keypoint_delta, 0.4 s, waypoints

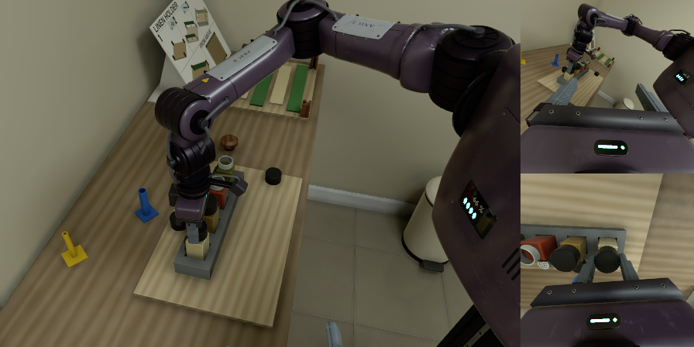R -88 677 524, 0 100 0, -8 0 -100, 43. L 49 435 180, 2 16 99, 90 -44 6, 110. Camera 805, 5 70 71, 100 -7 0

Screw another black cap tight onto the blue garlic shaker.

R500500501503500513500499488 L500500500501500501501500501
